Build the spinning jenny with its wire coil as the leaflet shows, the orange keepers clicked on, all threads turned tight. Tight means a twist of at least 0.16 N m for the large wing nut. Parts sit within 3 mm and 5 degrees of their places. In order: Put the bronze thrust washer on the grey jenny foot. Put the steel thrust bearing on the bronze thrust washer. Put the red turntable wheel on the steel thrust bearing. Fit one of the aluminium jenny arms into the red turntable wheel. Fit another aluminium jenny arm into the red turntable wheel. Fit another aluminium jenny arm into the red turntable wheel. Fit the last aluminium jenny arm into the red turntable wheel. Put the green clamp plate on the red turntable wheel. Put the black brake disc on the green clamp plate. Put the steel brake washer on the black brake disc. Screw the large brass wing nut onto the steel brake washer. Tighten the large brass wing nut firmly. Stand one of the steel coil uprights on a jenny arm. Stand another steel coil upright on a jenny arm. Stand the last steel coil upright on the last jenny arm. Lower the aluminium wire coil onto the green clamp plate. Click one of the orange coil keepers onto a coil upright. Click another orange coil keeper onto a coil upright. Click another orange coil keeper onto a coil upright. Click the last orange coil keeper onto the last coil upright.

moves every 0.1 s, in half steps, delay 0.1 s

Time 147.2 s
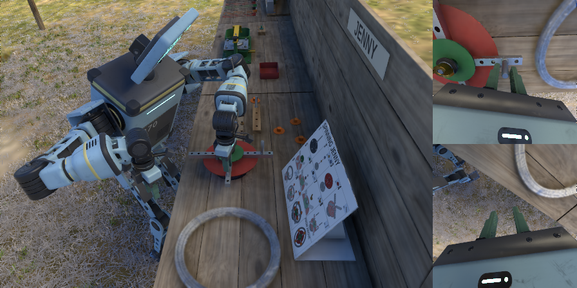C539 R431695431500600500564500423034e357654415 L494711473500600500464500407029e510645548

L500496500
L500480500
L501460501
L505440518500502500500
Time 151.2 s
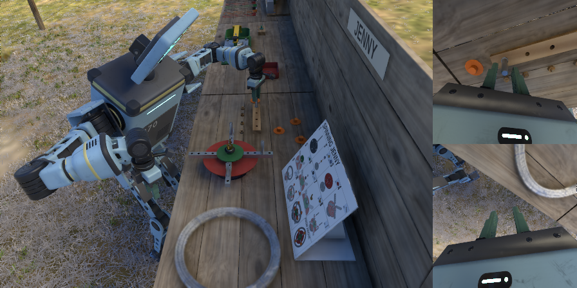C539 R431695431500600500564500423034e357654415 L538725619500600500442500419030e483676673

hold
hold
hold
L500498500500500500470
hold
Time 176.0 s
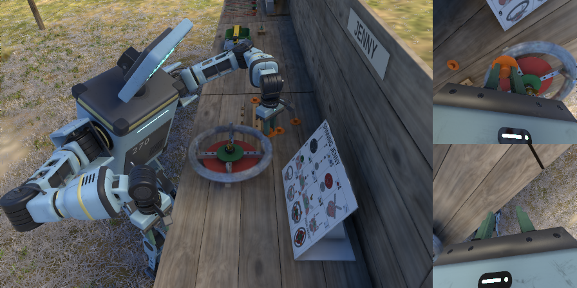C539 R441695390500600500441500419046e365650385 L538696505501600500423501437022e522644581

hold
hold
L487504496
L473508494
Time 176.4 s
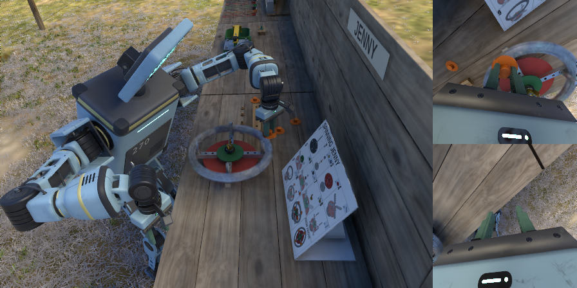C539 R441695390500600500441500419046e365650385 L538697505501600500422501437022e522644581

L467514491
L470518494
L481522497e500500500
L496524499
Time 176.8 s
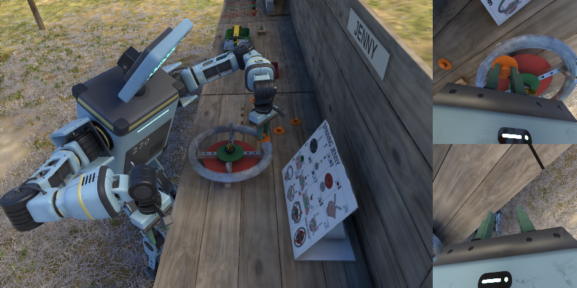C539 R441695390500600500441500419046e365650385 L531701503501600500422501437022e522645580

L500522500
L500522500
L500522500
L500520500
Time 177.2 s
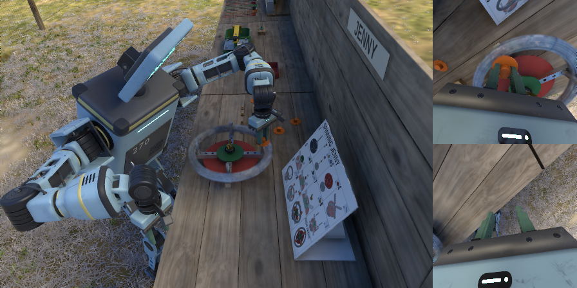C539 R441695390500600500441500419046e365650385 L531706503501600500422501437022e523646580

L501520499
L500526500
L500522500
hold
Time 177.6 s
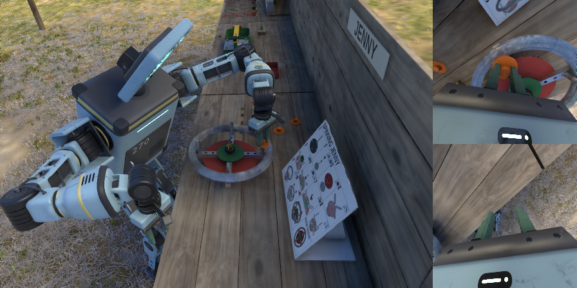C539 R441695390500600500441500419046e365650385 L531707503502600499422501437022e523647580

L499520501
hold
L499518501
L497506503
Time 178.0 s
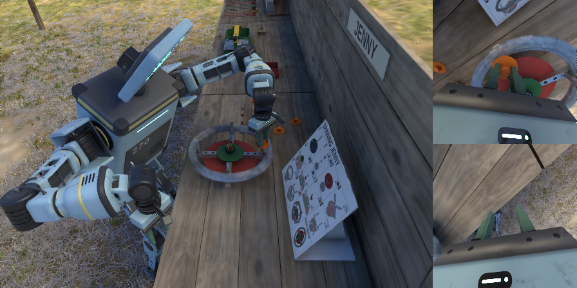C539 R441695390500600500441500419046e365650385 L531707503501600499422501437022e523647580

L499496504
L499494501
hold
L500500500
hold
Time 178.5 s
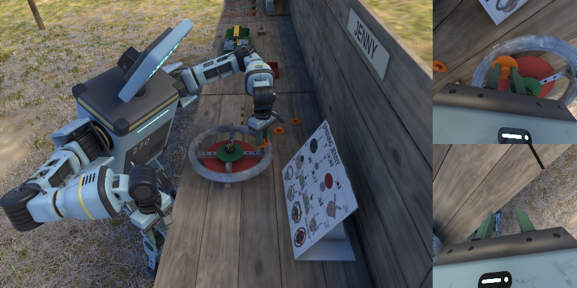C539 R441695390500600500441500419046e365650385 L531706503501600500422501437022e523647580

L500500500500500500516
hold
hold
hold
L500496500
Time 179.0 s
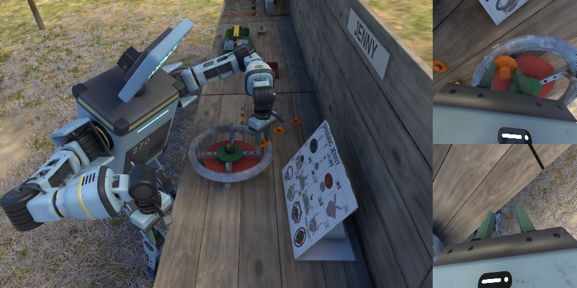C539 R441695390500600500441500419046e365650385 L531706503501600500422501437038e523647580

L500482500
L503464503
L515452522e490478523
L530454550
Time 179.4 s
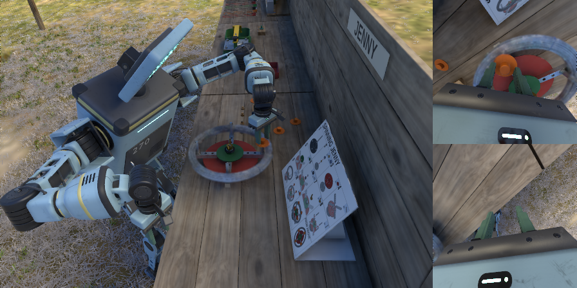C539 R441695390500600500441500419046e365650385 L531702503501600500422501437038e523646580

L547486576
L558522594
L562542601
L562542601e480534572
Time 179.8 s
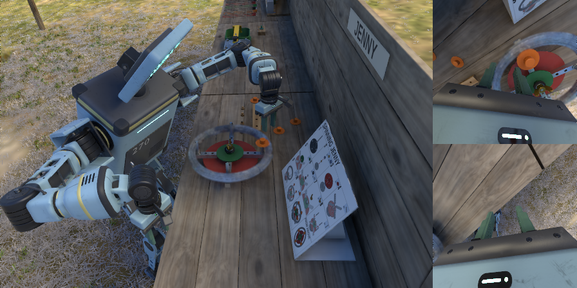C539 R441695390500600500441500419046e365650385 L541699518501600500422500437038e520647593

L562542601e478526562
L563540599
L565540601500498500500
L564542602
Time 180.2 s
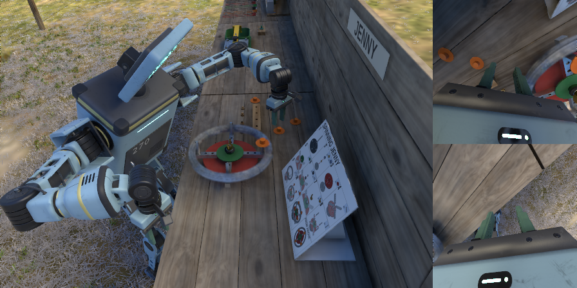C539 R441695390500600500441500419046e365650385 L555708540500600500422500437038e516654607

L562540601
L561540599
L563540599e491514519
L562542598e496508510
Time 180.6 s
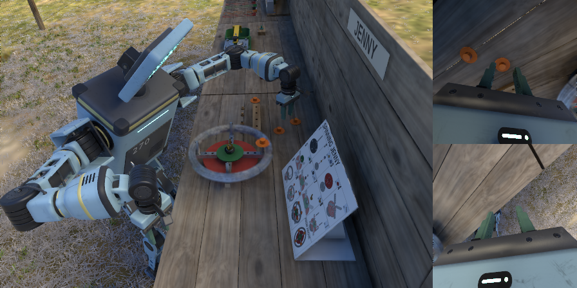C539 R441695390500600500441500419046e365650385 L569717563500600500423500437038e512661615

L559546592e500508500
L551550583
L533548552
L514542521
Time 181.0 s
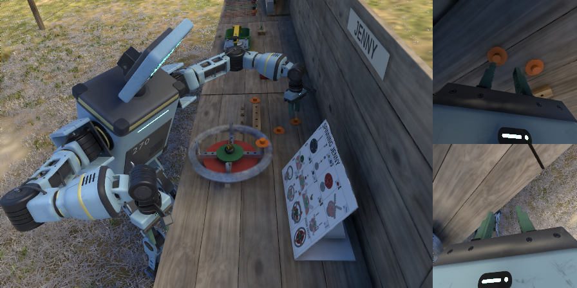C539 R441695390500600500441500419046e365650385 L581727583500600500423499437038e512663616

L506524503
hold
hold
L499498499
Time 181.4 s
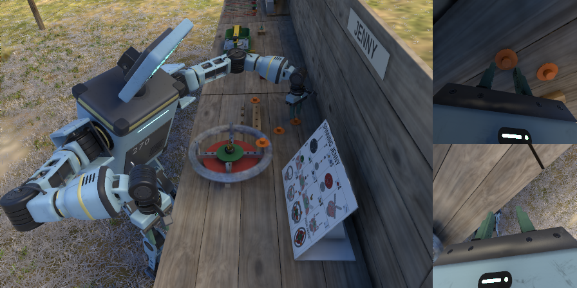C539 R441695390500600500441500419046e365650385 L583733586500600500423500437038e513665614

hold
L500502500
L503516494
L504528490
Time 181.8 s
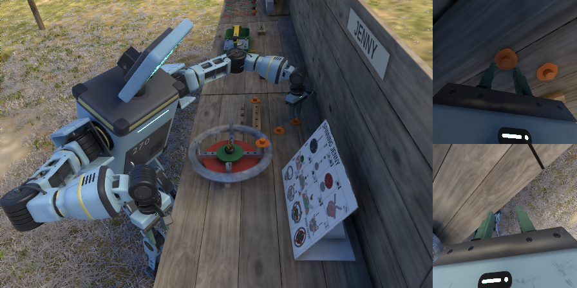C539 R441695390500600500441500419046e365650385 L583733586500600500423500437038e512665615

L504534493
L503532497
L500522500
hold
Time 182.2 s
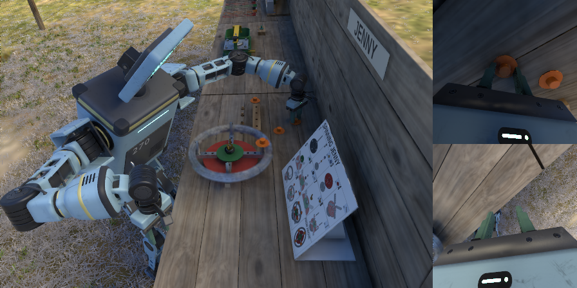C539 R441695390500600500441500419046e365650385 L584740584500600500423500437038e514666612

hold
hold
L500500500500500500462
hold
hold
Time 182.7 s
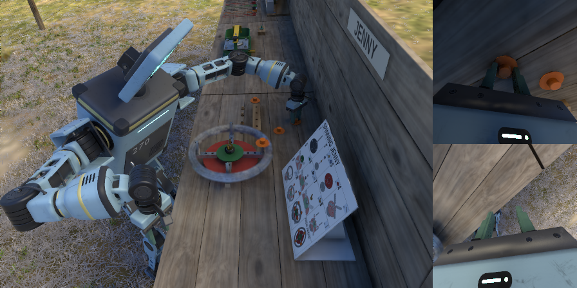C539 R441695390500600500441500419046e365650385 L584741584500600500423500437025e514667612

hold
L500490500
L500474500
L488450489
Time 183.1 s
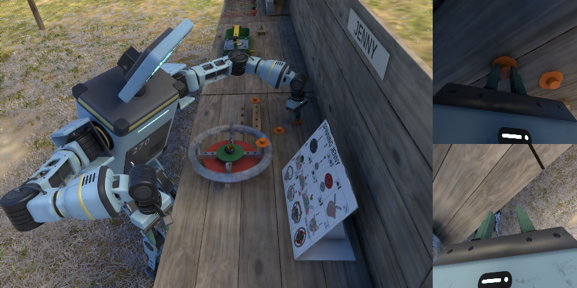C539 R441695390500600500441500419046e365650385 L584739584500600500423500437022e514666612

L472428471
L454422449e484478523
L436434430e487482520
L427446419e491488513
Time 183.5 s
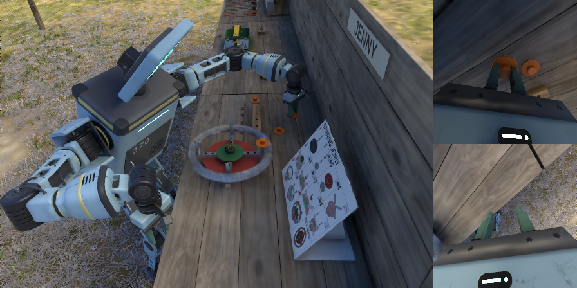C539 R441694390500600500441500419046e365650385 L576724576501600500423501437022e511663617

L425452420e494490503
L424450417e500484494
L423450415e508480486
L423450415
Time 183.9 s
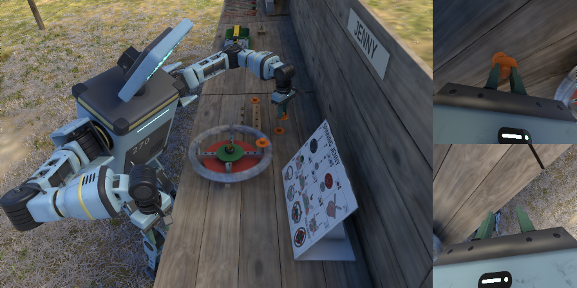C539 R441695390500600500441500419046e365650385 L560713559501600500423501436022e509660618

L423450415
L424452417
L423452418e520464458
L424450417e519458453
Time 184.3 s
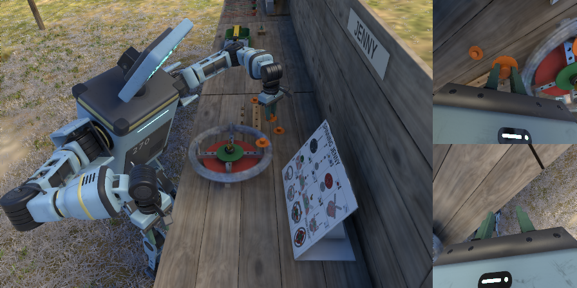C539 R441695390500600500441500419046e365650385 L543702540501600500423501436022e512655613

L424450417e520460445
L425454420e519460438
L425460420e516456433
L442484439e512470446
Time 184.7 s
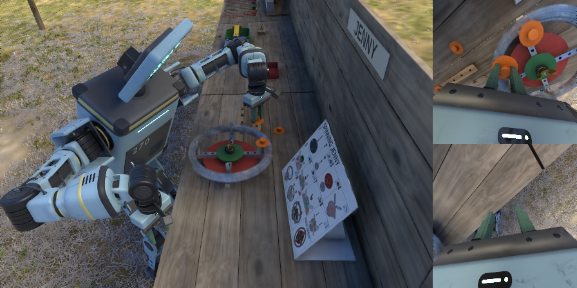C539 R441695390500600500441500419046e365650385 L526692523501600500423501436022e517646601

L469512463e509492470
L490526488e505506491
L499516499
L500502500499500501500
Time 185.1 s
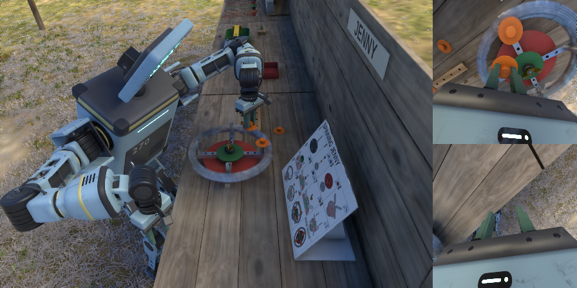C539 R441695390500600500441500419046e365650385 L520693516500600500423500436022e519643593

hold
hold
B496502500
B485507500
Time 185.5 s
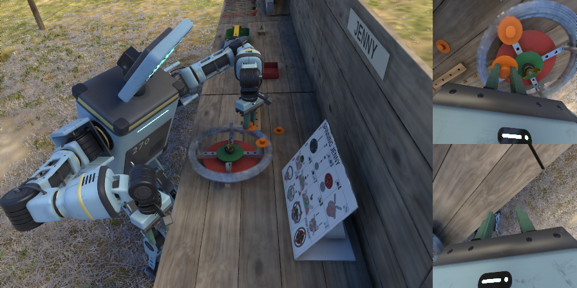C539 R441695390500600500441500419046e365650385 L520693516500600500423500436022e519643593

B471514500
B460520500
B456521500
B460519500
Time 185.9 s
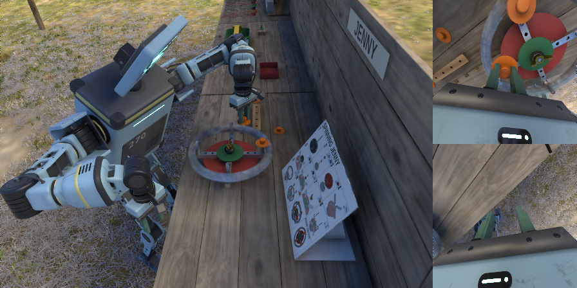C539 R434695403500600500441500419046e359650396 L513693529500600500423500436022e513643604

B471513500
L504502493 B488506500
hold
hold
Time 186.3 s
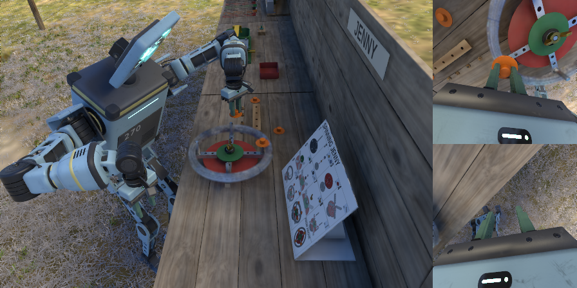C539 R428694414500600499441499419046e352650408 L507693540500600499423500436022e506643617

hold
hold
hold
hold
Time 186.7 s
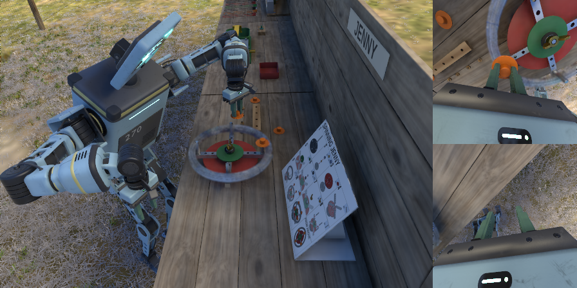C539 R429695413500600500441500419046e353650408 L508693539500600500423500436022e507643616

hold
hold
hold
L499500501
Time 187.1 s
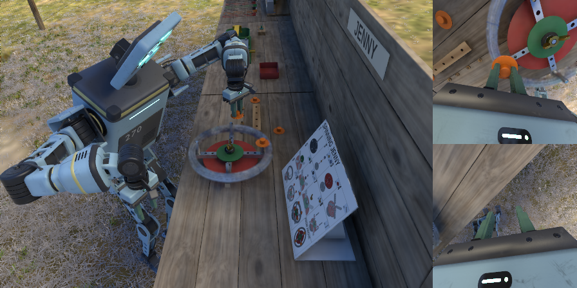C539 R429695413500600500441500419046e353650408 L508693539500600500423500436022e507643616

L497502500
L497514500
L499524501
L500520500
